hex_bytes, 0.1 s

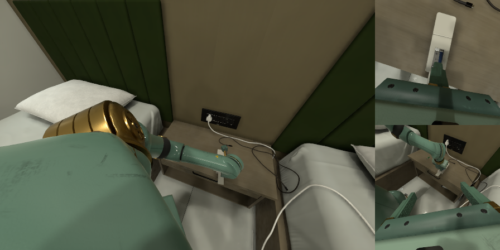R 255 392 -47, -23 51 83, 88 -26 41, 110. L 188 640 324, 9 91 41, 98 0 -22, 0. Camera 681, 0 69 72, 100 0 0

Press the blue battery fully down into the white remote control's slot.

80080080080080080000081380180D800800800FFF
